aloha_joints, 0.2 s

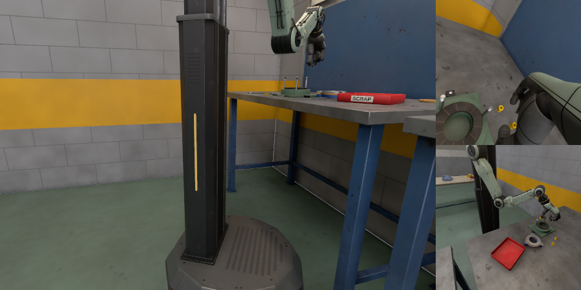R joints -66 22 100 1 -85 -2, 306 579 1022, 0 1 -100, 37 93 1, 30, tips 22 22 130, 22 90 132, 8 53 89, -13 49 79. Torso joints 746. Base. Camera 151 -890 942, -24 94 -26, 97 25 1
[-1.161, 0.387, 1.754, 0.022, -1.487, -0.029, 0.26, 0.022, 0.022, 0.130, 0.022, 0.090, 0.132, 0.008, 0.053, 0.089, -0.013, 0.049, 0.079, 0.746, 0.000, 0.000, 0.000]

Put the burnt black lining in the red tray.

[-1.209, 0.423, 1.754, 0.030, -1.524, -0.039, 0.22, 0.022, 0.028, 0.129, 0.022, 0.085, 0.130, 0.008, 0.053, 0.088, -0.013, 0.049, 0.079, 0.746, 0.000, 0.000, 0.000]
